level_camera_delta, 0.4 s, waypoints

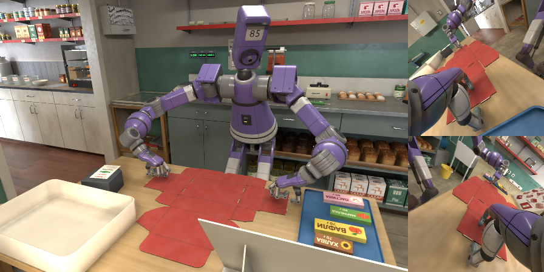R -222 581 1057, 7 100 -4, 92 -8 -38, 29, tips 16 17 107, 16 78 107, 6 44 74, -10 40 66. L 282 581 852, -8 100 3, 92 8 -38, 28, tips 14 -17 107, 16 -77 107, 6 -44 74, -10 -41 66. Base. Camera 580, -1 34 94, 100 3 0

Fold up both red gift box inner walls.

R502500500500500499501t500499500i500499500m500500499 L498500500501500500502t501501501i500500500m500501500r499500500 B500500500
